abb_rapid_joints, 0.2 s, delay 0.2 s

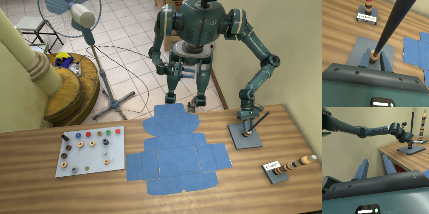R joints -12 13 -8 128 -87 70 -65, 303 -18 162, 11 99 1, 99 -11 1, 42. L joints 56 48 -69 91 21 -62 -109, 633 312 78, 74 22 -64, 28 -96 0, 27. Torso joints 382. Base. Camera 1093 -173 967, -54 -3 -84, -8 100 1
T_ROB_R: MoveAbsJ [-11.9,13.3,-8.1,128.3,-86.7,69.5,-65.0], vmax, fine, tool0;
T_ROB_R: g_MoveTo 41.9;
T_ROB_L: MoveAbsJ [56.4,47.7,-68.7,91.2,21.5,-62.1,-109.5], vmax, fine, tool0;
T_ROB_L: g_MoveTo 27.3;
Set_torso [381.6];
Set_base [0.0,0.0,0.0];

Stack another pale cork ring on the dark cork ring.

T_ROB_L: MoveAbsJ [56.4,47.6,-68.7,91.1,21.5,-62.0,-109.5], vmax, fine, tool0;
T_ROB_L: g_MoveTo 39.3;
